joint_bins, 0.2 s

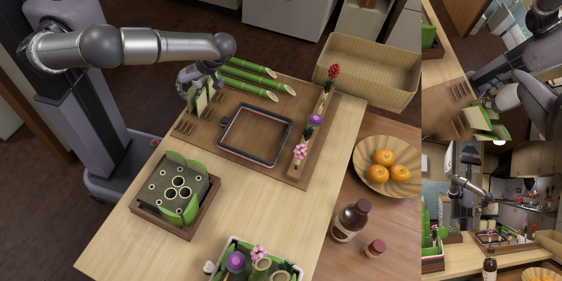R joints 119 14 49 83 148 95 34, 421 -46 142, 0 0 -100, -98 -21 0, 19, tips 13 23 104, 20 55 105, 5 55 105, -9 34 55. Torso joints 738. Base. Camera 720 -624 851, -22 52 -83, 94 33 -4

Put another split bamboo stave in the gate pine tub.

125 130 136 134 136 112 159 59 128 128 128 128 128 128 128 128 128 128 128 128 128 128 128 128
